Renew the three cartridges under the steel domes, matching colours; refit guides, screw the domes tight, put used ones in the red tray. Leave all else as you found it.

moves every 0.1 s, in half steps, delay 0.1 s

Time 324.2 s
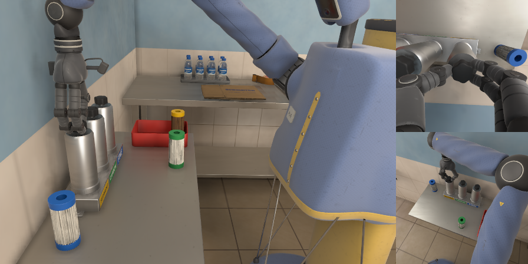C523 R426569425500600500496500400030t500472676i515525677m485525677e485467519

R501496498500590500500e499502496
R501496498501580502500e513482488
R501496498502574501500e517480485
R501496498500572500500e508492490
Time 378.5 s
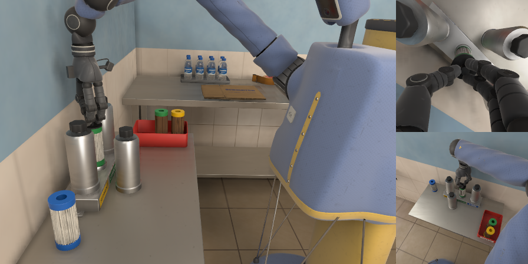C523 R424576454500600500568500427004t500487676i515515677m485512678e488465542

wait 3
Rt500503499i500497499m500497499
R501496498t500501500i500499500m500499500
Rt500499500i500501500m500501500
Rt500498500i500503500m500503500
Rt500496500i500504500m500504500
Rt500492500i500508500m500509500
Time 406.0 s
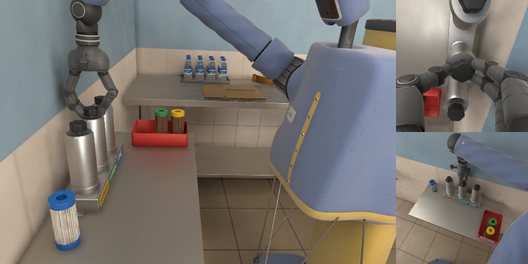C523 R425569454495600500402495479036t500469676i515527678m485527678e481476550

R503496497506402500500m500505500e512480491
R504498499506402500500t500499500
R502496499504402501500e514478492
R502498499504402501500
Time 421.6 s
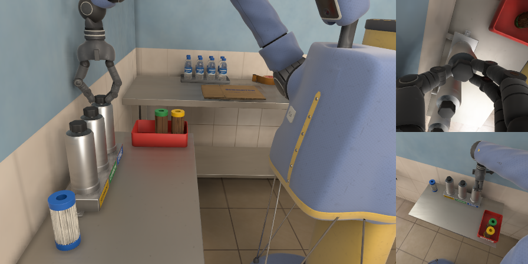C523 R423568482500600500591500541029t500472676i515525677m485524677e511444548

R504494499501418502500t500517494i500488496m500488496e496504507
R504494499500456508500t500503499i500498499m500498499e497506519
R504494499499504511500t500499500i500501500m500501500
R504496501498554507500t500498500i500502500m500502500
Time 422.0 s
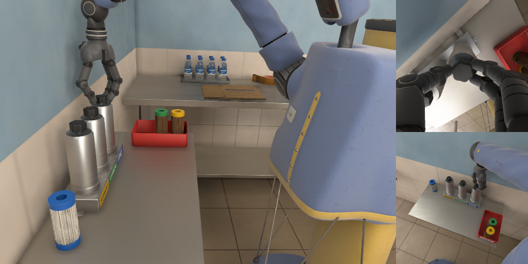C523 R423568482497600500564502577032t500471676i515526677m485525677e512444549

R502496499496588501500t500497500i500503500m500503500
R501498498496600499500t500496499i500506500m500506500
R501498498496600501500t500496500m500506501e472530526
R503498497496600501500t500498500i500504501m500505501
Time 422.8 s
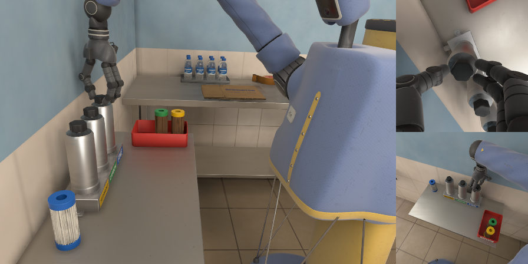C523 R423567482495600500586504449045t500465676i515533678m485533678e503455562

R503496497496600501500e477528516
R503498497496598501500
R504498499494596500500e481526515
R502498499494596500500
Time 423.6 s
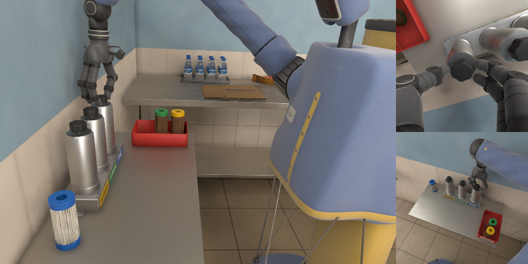C523 R423568482495600499457497410045t500465676i515533678m485533678e495466569

R504498499496596501500
R503498497496596499500e484524508
R501498498496594499500t500502500i500497500m500498500
R501498498499564496500t500510500i500489500m500489500e488510495
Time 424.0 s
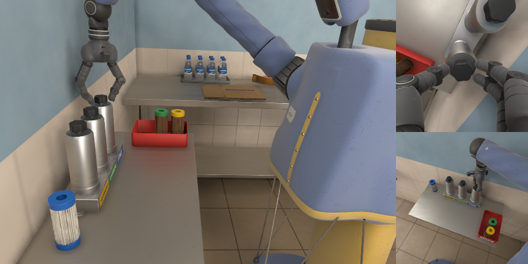C523 R423567482495600500408495461045t500466676i515533678m485533678e492470571

R501498498499526490500t500511500i500488500m500489500e495494483
R501496498500504492500t500505499i500496499m500496499
Rt500513495i500492497m500493497
Rt500523490i500485493m500485494
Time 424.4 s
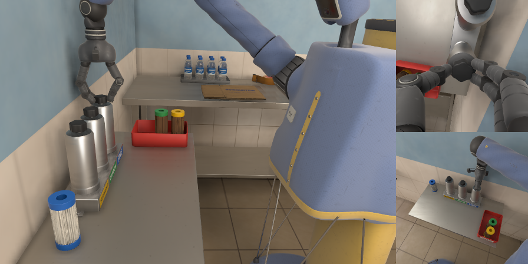C523 R423568482500600500402500480033t500471677i515526678m485526678e491470568

Rt500527489i500481493m500482494
R501494498500498500500t500528489i500479493m500480494
R501494498500468500500e520470482
R501494498500428500500e530456473
R503494497500410500500t500528488
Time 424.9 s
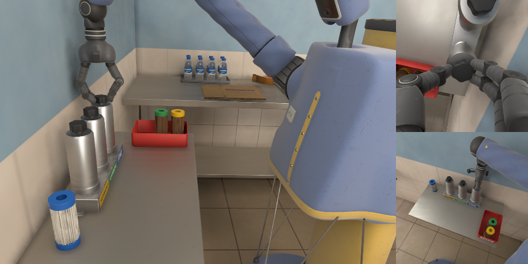C523 R423568482500600500404500471029t500472676i515525677m485524677e493467567

R501494498500410500500e513480486
R501494498500412500500e506488492
R503494497500408500500
R503494497500404500500
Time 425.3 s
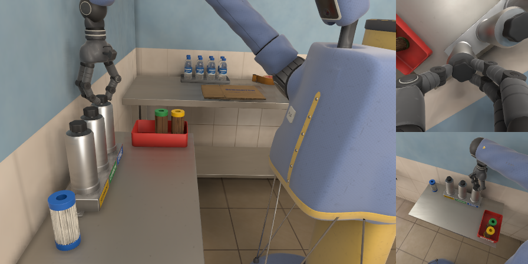C523 R423568483500600500449500414029t500473676i515525677m485524677e497461564

R503494495500400500500e515478479
R503494495500398500500
R503494497500398500500e518474475
R503494497500398500500
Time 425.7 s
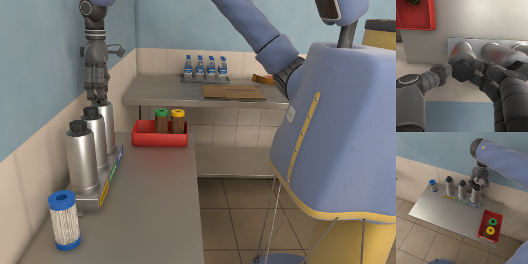C523 R423568483500600500513500401029t500472676i515525677m485524677e500458561

R505494497500398500500
R505494497500398500500e519472470
R505494497501396502500
R505494497501398502500
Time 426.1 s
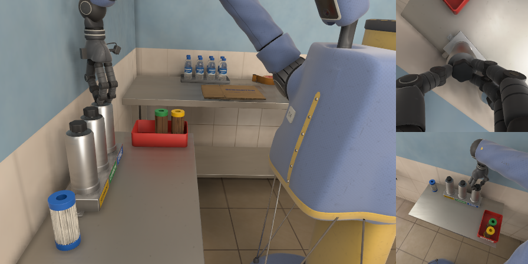C523 R423568482500600499578499437029t500472676i515525677m485524677e505451556

R503494497500398500500e520474466
R503494497500398500500
R505494497501400502500
R504494499501402502500e509492485
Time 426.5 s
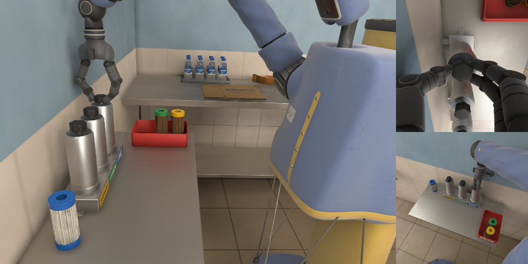C523 R423568482501600500600500509029t500472676i515525678m485524677e510445550

R504494499500402500500e499502496
R504494499501410502500t500521492i500485495m500486495e497504503
R504494499500444506500t500507498i500495499m500495499e498504515
R504494499501488510500t500499500i500501500m500501500e495508528
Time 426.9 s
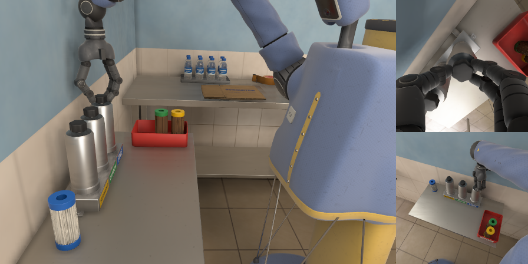C523 R423567482500600500569500572029t500472676i515525678m485524677e512444548

R504496499498540509500t500498500i500502500m500502500
R502496499497580505500t500498500i500503500m500503500
R502498499496598501500t500497500i500504500m500504500e474530527
R501498498494602500500t500495500i500506500m500507500
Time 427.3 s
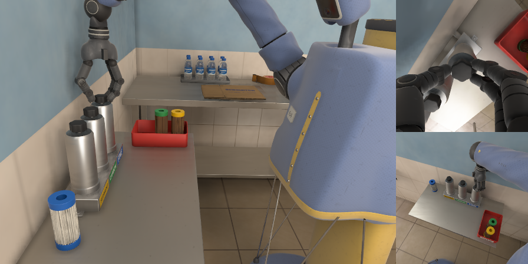C523 R423567482495600500583505555035t500469676i515527678m485526678e510447554

R503498497494602500500e474530525
R502496499496602499500t500498500
R503496497496602499500i500502500
R503498497496600499500t500501500e474530519
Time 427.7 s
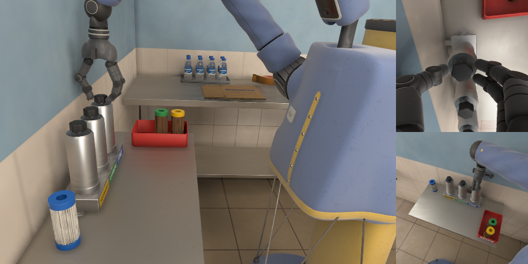C523 R423567483495600499598505481046t500464677i515532678m485533678e505452560

R501498498496600499500
R503498497496600501500e477528514
R504498499496600501500
R504498499496598499500e479528514
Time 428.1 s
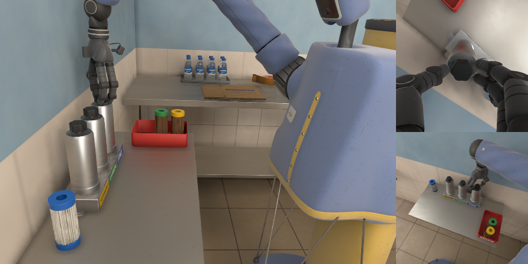C523 R423567482495600500558503419046t500465677i515533678m485533678e500458565

R501496498496596499500
R501498498496596499500e480526511
R501498498494596500500
R502496499496596501500e483526513
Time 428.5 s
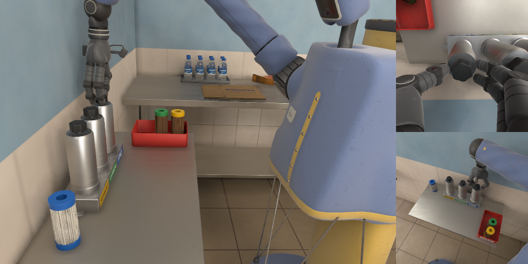C523 R423567482495600500488499401046t500465677i515533678m485533678e496464567

R502498499496596501500
R503496495496596499500e484522508
R503498497496596499500
R503498497496596499500e486522508
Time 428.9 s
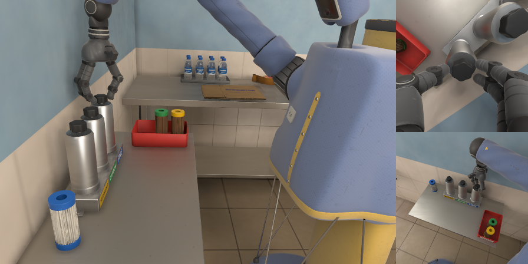C523 R423567482495600500425496434046t500465677i515533678m485533678e493469570

R502498499497574497500t500508500i500492500m500492500
R502498499500536492500t500512500i500488500m500489500e494500485
R501498498500508492500t500504500i500497500m500497500
R501496496501500496500t500505498i500497499m500497499
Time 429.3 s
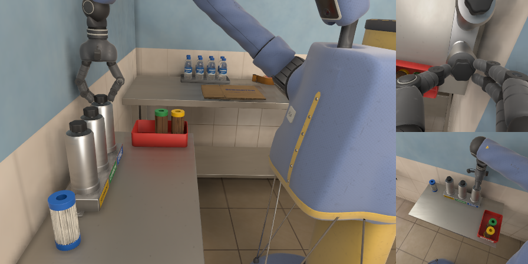C523 R423567483498600500402498480035t500471677i515528678m485528678e491471569

Rt500516493i500490496m500491496
R501496498t500526489i500481493m500482494
Rt500527489m500482494
R501494498500478500500t500528489i500480494m500481494e515474488
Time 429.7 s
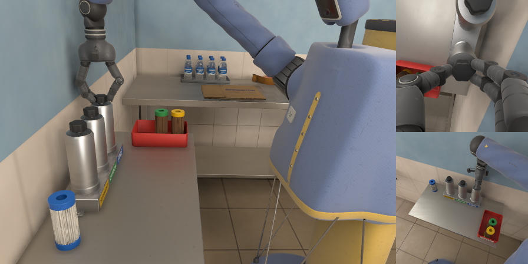C523 R423567482500600500402500481030t500472676i515526677m485525677e491470568

R501494498500438500500e527456478
R501494498501412502500e524464481
R501494498498404501500i500480493
R501494498500404500500
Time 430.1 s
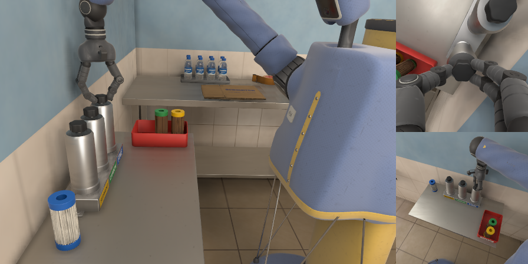C523 R423567483500600500416500445029t500473676i515525677m485524677e495463565

R501494496500408500500
R501494496500412500500
R503494495500408500500
R503494495500402500500e516478481
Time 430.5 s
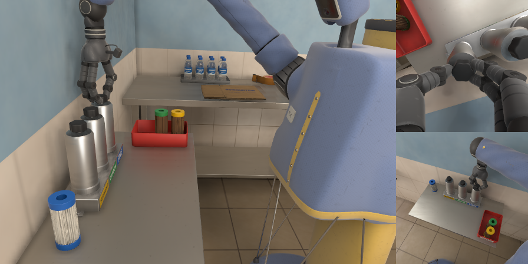C523 R423567483500600500470500404029t500473676i515525677m485524677e498460563

R503494497500398500500
R503494495500398500500e519474477
R503494497500398500500
R505494497500398500500e520474474
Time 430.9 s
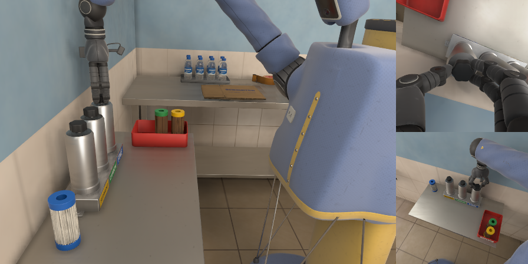C523 R423567483500600500544500410029t500473676i515525677m485524677e502454559

R505494497500398500500
R505494497500398500500e522474474
R505494497500398500500
R505494497500398500500e523476469
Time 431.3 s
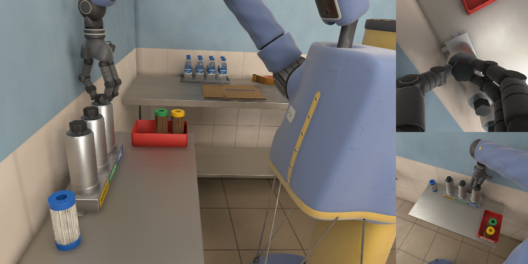C523 R423567482500600500594500466029t500473676i515525677m485524677e507448553

R506494498500400500500
R506494498500402500500e510488483
R504494499500402500500e499498496
R504494499500404500500t500525490i500482494m500483494e496502501
